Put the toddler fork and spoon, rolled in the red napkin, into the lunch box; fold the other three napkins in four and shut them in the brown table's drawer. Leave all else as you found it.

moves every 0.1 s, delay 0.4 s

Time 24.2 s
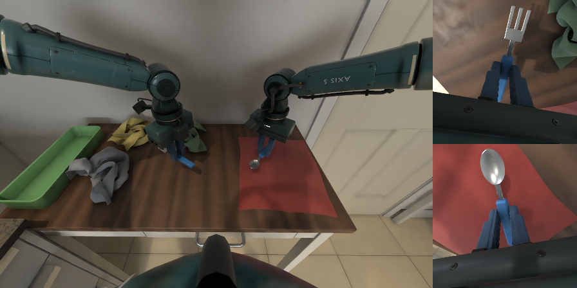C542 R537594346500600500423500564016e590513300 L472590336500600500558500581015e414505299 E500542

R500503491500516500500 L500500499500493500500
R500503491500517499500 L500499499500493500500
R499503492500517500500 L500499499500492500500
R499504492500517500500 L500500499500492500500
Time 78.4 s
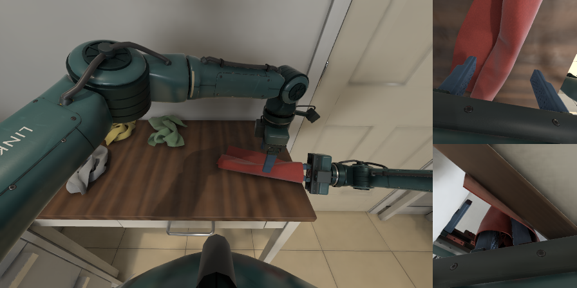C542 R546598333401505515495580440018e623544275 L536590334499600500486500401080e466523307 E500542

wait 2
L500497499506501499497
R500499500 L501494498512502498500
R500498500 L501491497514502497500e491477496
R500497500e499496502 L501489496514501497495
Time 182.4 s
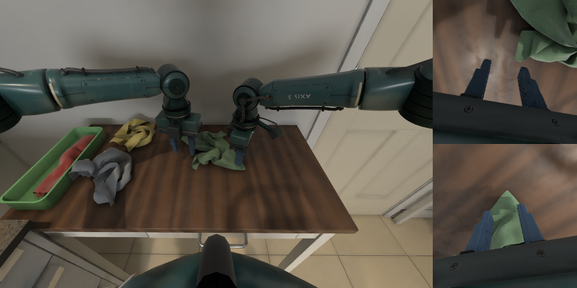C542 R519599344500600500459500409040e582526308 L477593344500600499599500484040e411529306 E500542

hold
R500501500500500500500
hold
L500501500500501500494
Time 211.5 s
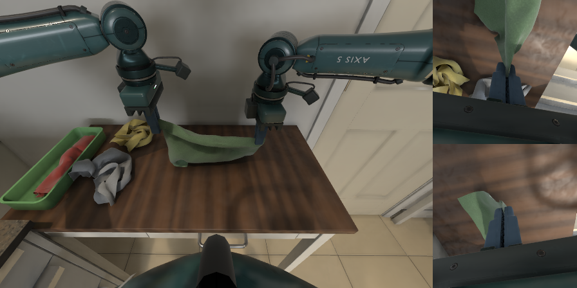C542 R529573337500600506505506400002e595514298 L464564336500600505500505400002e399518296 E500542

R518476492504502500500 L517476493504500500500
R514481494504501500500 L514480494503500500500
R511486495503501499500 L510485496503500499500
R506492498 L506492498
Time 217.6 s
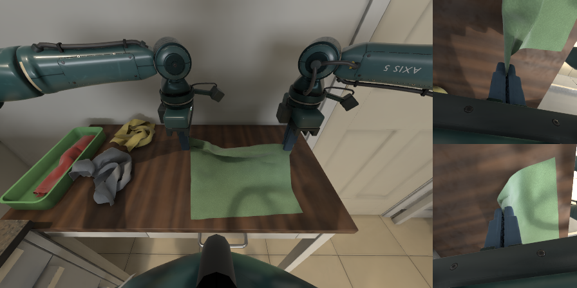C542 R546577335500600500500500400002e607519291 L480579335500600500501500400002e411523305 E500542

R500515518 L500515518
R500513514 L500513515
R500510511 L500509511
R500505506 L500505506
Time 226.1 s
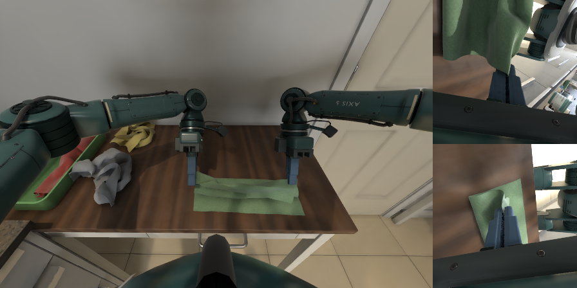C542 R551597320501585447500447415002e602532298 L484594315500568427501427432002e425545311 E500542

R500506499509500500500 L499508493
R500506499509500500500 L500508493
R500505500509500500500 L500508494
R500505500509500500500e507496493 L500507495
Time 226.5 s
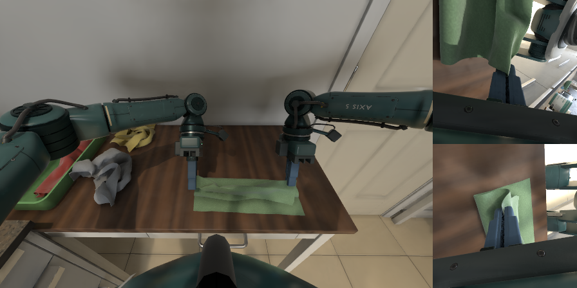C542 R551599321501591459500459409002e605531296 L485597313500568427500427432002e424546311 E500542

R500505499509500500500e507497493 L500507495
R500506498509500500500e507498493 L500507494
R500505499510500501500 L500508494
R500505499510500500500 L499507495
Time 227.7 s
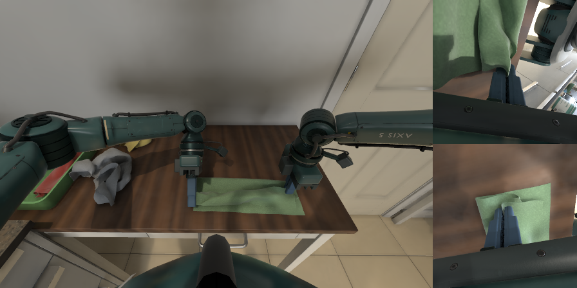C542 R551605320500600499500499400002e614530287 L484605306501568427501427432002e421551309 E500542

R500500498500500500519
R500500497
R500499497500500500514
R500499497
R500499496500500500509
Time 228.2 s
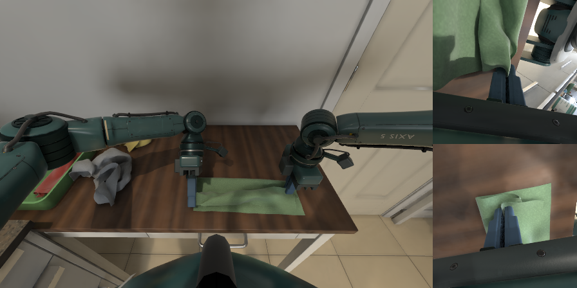C542 R551605319500600500500500400007e615530286 L484605306500568427501427432002e421551309 E500542

R500499496
R499499497500500500509
R499499498
R500500498
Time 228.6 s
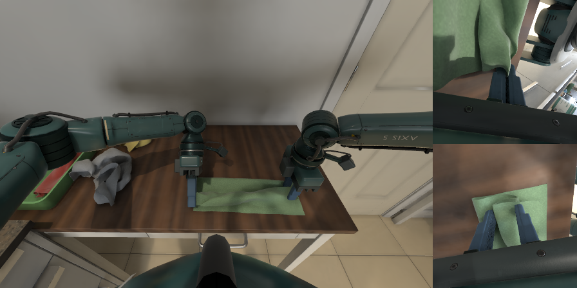C542 R551605318500600500500500400030e615530286 L484605306500568427501427432002e421551309 E500542

R500501498
R499502499
R499503500
R500503500
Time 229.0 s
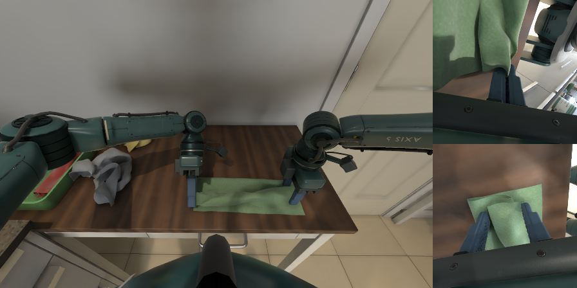C542 R550604317500600500500500400048e615529285 L484605306500568427501427432002e421551309 E500542

R500502500
hold
hold
hold
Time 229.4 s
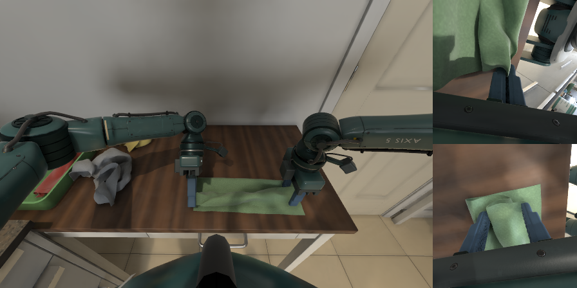C542 R550605316500600500500500400048e615530285 L484605306500568427501427432002e421551309 E500542

R500501500
hold
R500502500
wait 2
R500501500
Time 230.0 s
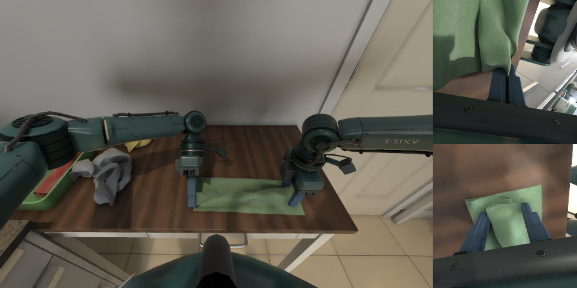C542 R550606316500600500500500400048e615530286 L484605306500568427501427432002e421551309 E500542

R500502500
hold
hold
hold
hold
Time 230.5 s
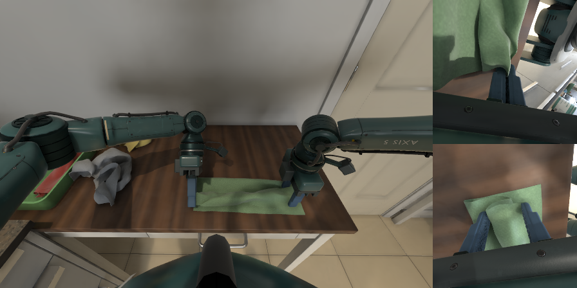C542 R550606316500600500500500400048e615530286 L484605306500568427501427432002e421551309 E500542

hold
R500501500
hold
R500501500500500500507
R500501501
R500501502500500500509
R501502503
R501501503500500500506
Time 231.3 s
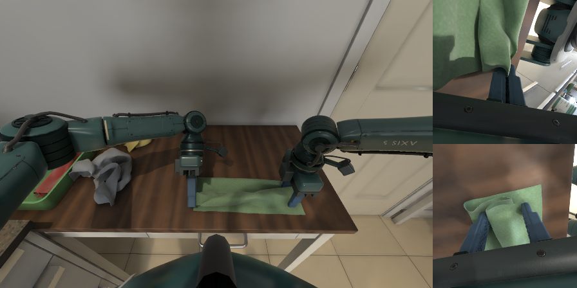C542 R550607316500600500500500400048e615530286 L484605307500568427501427432002e421551309 E500542

R500501504
R500501505499500500507
R500501504
R500502504500500500506
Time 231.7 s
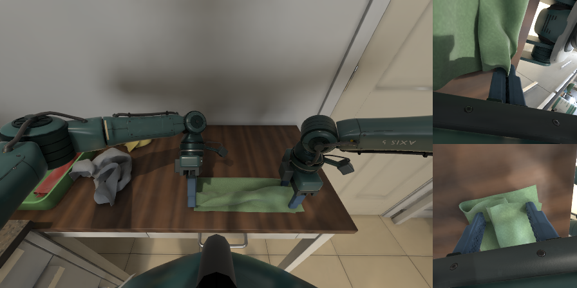C542 R550607317500600500500500400064e615531286 L484605307500568427501427432002e421551309 E500542

R500502505
R500501505500500500506
R500501505
R500501504499500500506
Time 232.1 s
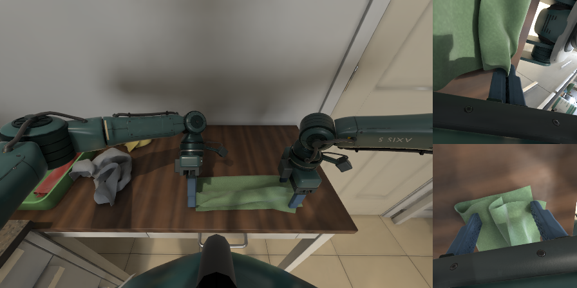C542 R550607319500600500500500400077e615530287 L484605307500568427501427432002e421551309 E500542

R500501504
R500502504500500500506
R500502503
R500501503499500500506
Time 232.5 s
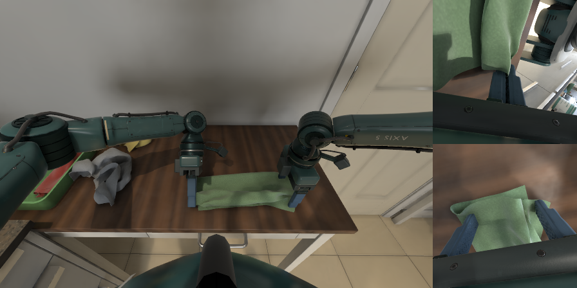C542 R550607321500600500500500400089e614531287 L484605306500568427501427432002e421551309 E500542

hold
R500502501
R501502501
hold
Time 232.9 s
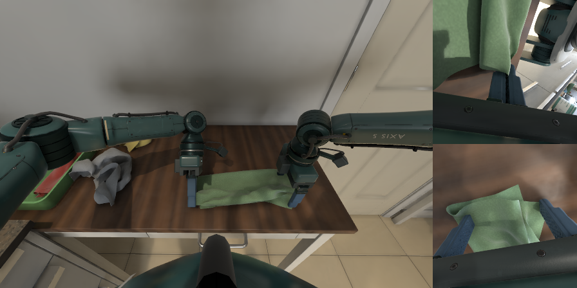C542 R550607323500600500500500400100e613531288 L484605307500568427501427432002e421551309 E500542

hold
hold
hold
hold
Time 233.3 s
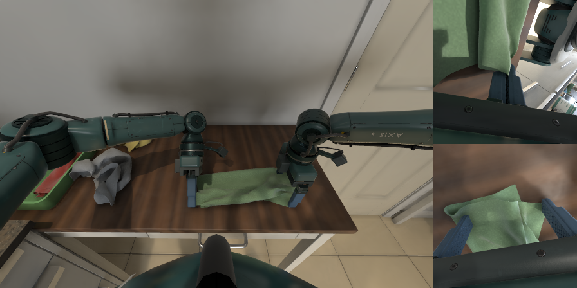C542 R550607323500600500501500400102e613531288 L484605307500568427501427432002e421551309 E500542

R500501499501500501500
R500500499502500501500
R500500500503501500500
R500499500503501500500
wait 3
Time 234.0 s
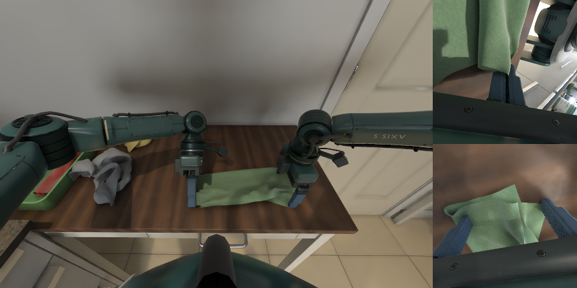C542 R550607323500600502500502400102e614531288 L484605306500568427501427432002e421551309 E500542

hold
R500501500
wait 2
R500501499
R500501497
R500501495
R500501493
R500501492
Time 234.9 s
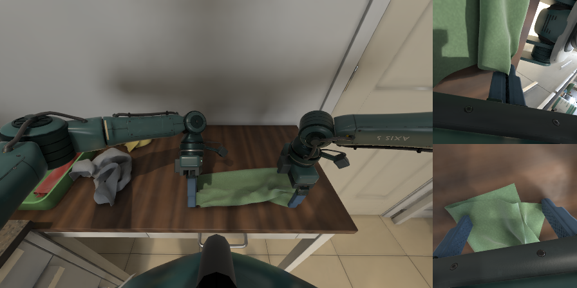C542 R550606323500600504500504400102e614531287 L484605306500568427501427432002e421551309 E500542

R500501491
R500501491
R500501492
R500501494
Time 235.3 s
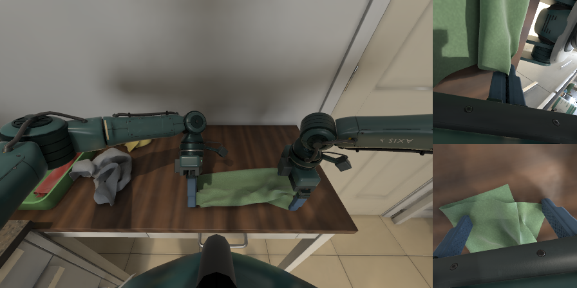C542 R550606321500600504500504400102e615531286 L484605306500568427501427432002e421551309 E500542

R500501495
hold
hold
hold
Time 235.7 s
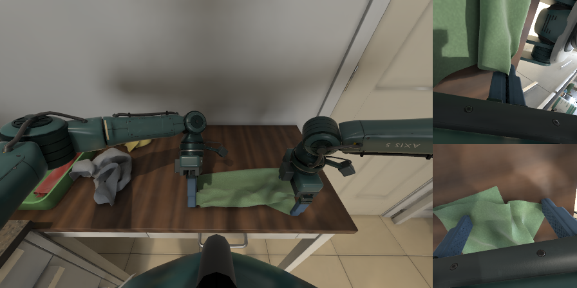C542 R550606317500600504500504400102e616531285 L484605306500568427501427432002e421551309 E500542

R501498498501500500493
R501495496
R501492495500500500493
R500492494
R500496493499500500493
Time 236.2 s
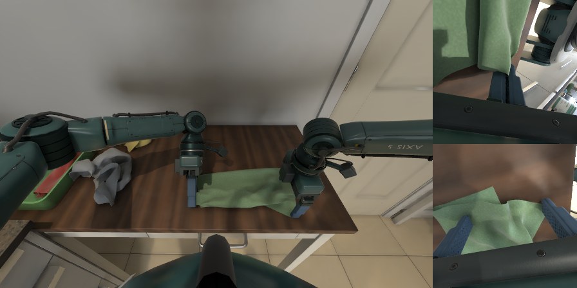C542 R550606316500600504500504400102e616531285 L484605306500568427501427432002e421551309 E500542

R500499492
R500500491499500500493
R499499491
R499499491498499500493
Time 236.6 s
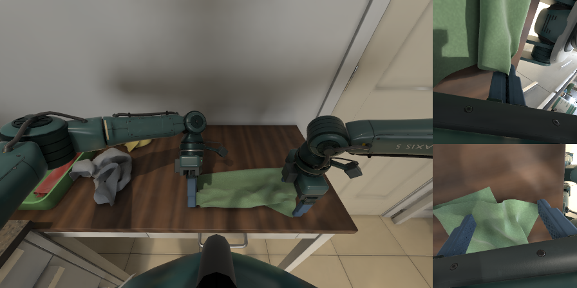C542 R550604314500600504500504400091e617530283 L484605306500568427501427432002e421551309 E500542

R500500492
R500500493499500499493
R500500494499500499500
R499500497499500500493
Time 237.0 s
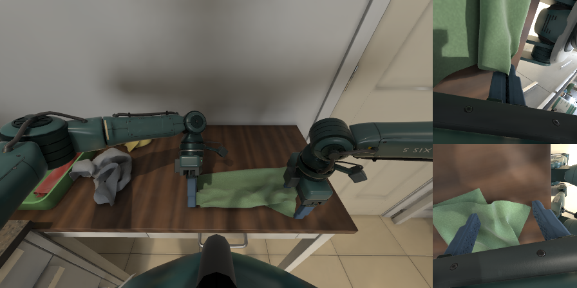C542 R550603310499600503500503400077e618530282 L484605306500568427501427432002e421551309 E500542

hold
R500500500500500500493
hold
R500500500500500500493
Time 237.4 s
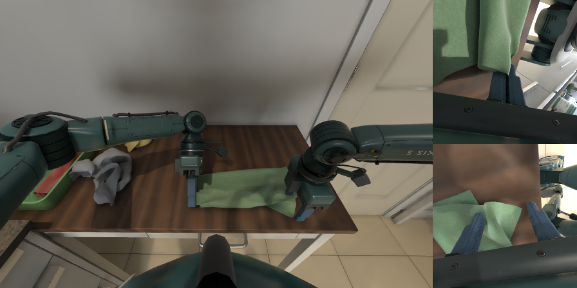C542 R550603307500600501500501400062e618530282 L484605306500568427501427432002e421551309 E500542

hold
R500500500500500500495
R499500500500498500500
R498501500499496500500
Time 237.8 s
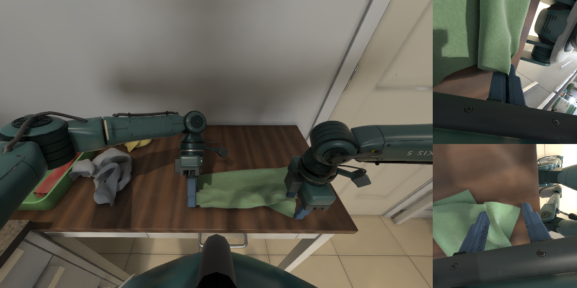C542 R550603307500600501500501400048e618530282 L484605306500568427501427432002e421551309 E500542

R497501500499495500500
R496500500500494500496
R496500500500494500500
R496501500500494500500
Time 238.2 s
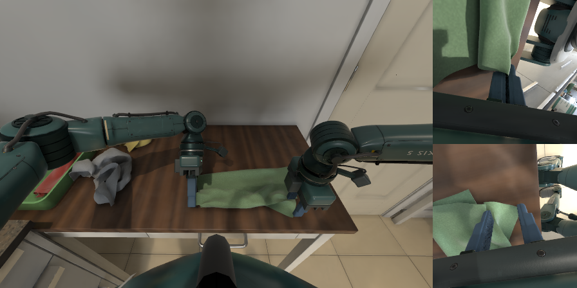C542 R550603307500600501501501400036e618530282 L484605306500568427501427432002e421551309 E500542

R496501500500494500500
R497501500500495500500
R499502500500497500500
R500503500500498500497
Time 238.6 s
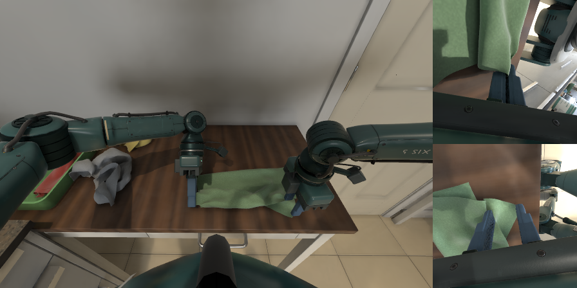C542 R548603307500600500510500401032e617530284 L484605306500568427501427432002e421551309 E500542

R500503500
R500504500
R500504500
R500503500
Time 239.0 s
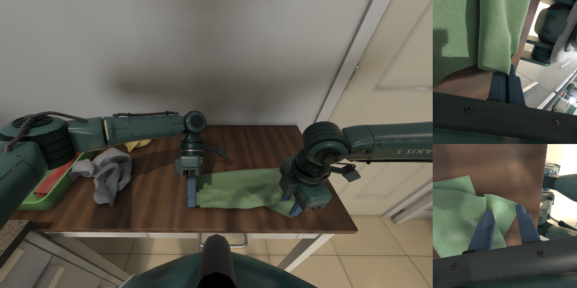C542 R547604307500600500517500401032e616530285 L484605306500568427501427432002e421551309 E500542

hold
hold
hold
R500502500
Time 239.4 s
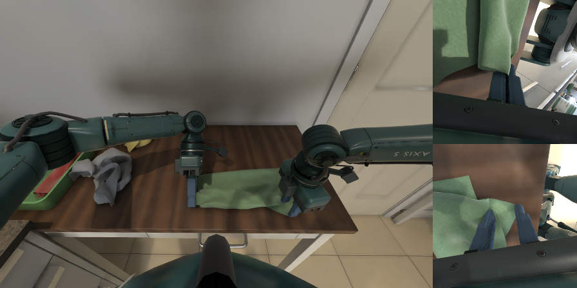C542 R547606307500600500518500402029e616531285 L484605306500568427501427432002e421551309 E500542

R500503500
R500503500
R500503500
R500504500
hold
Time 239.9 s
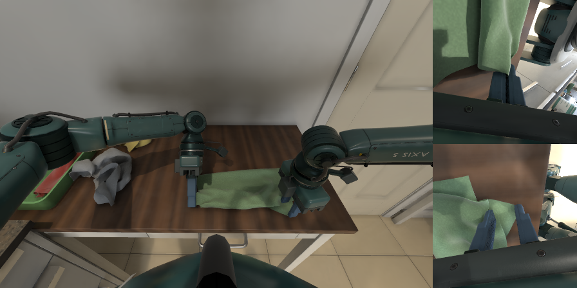C542 R547606307500600500518500402029e616531285 L484605306500568427501427432002e421551309 E500542

hold
hold
L500500500
hold
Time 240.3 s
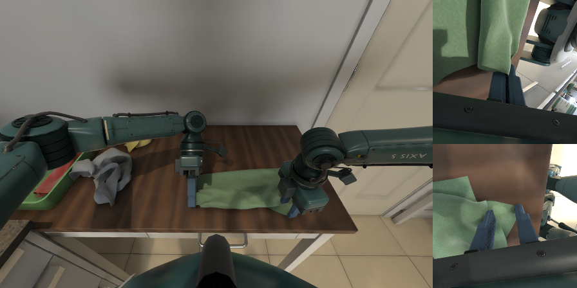C542 R547607307501600501518500402029e616532286 L484605307500568427501427432002e421551309 E500542

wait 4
R500504500500500501500
R500504500500500501497
hold
R500503499499500500495
R500503500
R501504500499500500496
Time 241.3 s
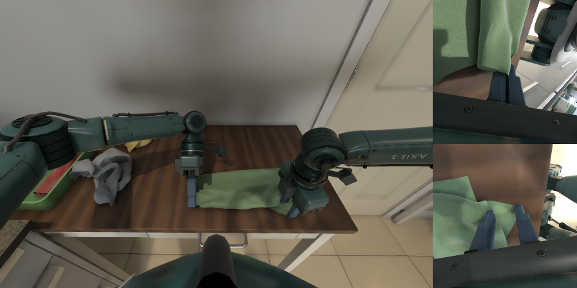C542 R547607307500600501518501402029e616532285 L484605306500568427501427432002e421551309 E500542

hold
R500504499499500500495
R500504500
R500503500499500500497
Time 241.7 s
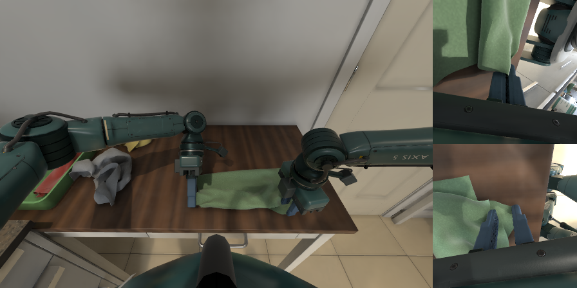C542 R547607307500600502518502402021e616532285 L484605306500568427501427432002e421551309 E500542

hold
R500504500499500500497
hold
R501504499499500500505
